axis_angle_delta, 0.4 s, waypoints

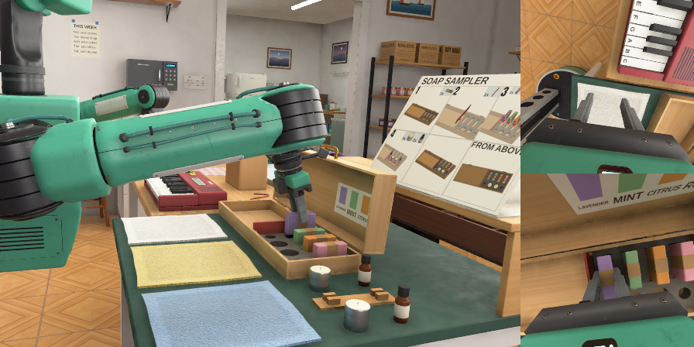R 661 42 78, 30 0 -95, -1 -100 0, 23. L 346 393 145, 0 0 -100, 100 -1 0, 51. Base. Camera 153 -957 379, 36 92 -17, 93 -36 5

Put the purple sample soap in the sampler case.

right position: 0.0 0.1 -1.2; gripper: 1.8
left position: 0.0 0.0 0.0
base: 0.0 0.0 0.0
